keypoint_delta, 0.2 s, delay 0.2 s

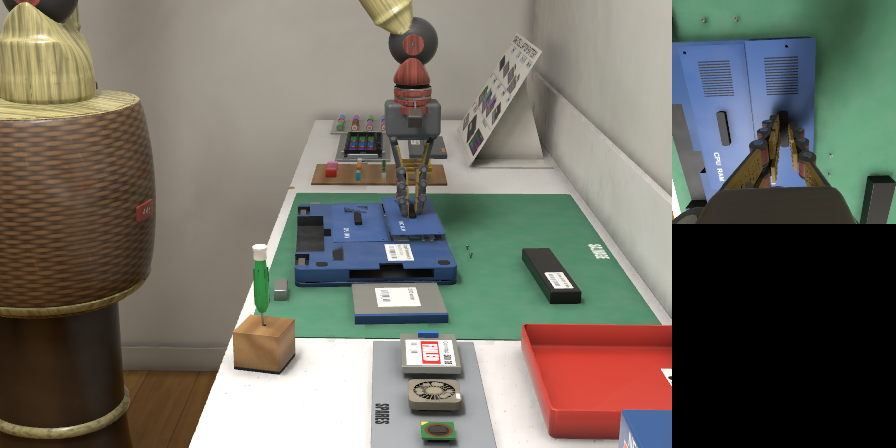R 128 449 1656, 0 100 0, 100 0 2, 12. Base. Camera 511, 0 28 96, 100 1 0

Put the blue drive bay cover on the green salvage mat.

R500496500510500500487500499 B500500500
